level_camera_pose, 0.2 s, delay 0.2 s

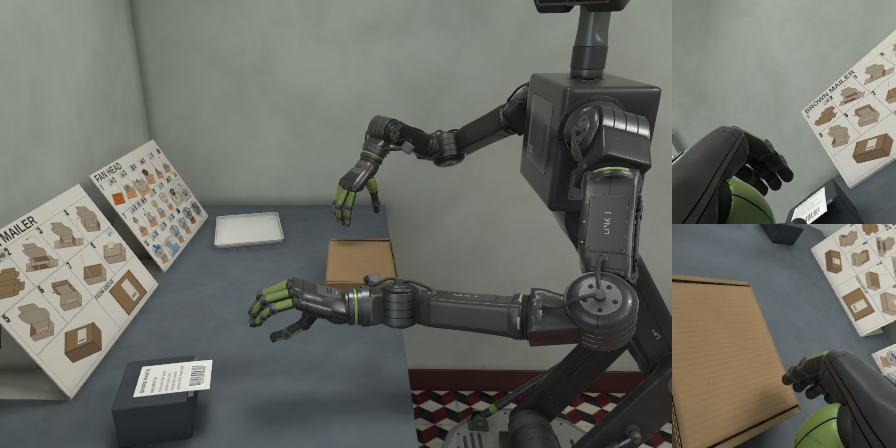R 57 460 1250, 6 100 4, -77 7 -63, 90, tips 15 -5 125, 21 99 125, 4 100 126, -12 99 122, -27 97 106. L -123 470 752, -79 60 -7, 61 80 -1, 35, tips 15 -22 124, 21 -72 125, 4 -72 125, -12 -72 122, -27 -75 109. Base. Camera 605, -1 36 93, 100 2 0
R514615562506600504423507437090t500500500i500500500m500500500r500500500l500500500 L469617438421560493561580499035t500500500i500500500m500500500r500500500l500500500 B500500500

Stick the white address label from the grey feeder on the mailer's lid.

R514615562506600504422507437090l499503499 L465618428413544477542590513034
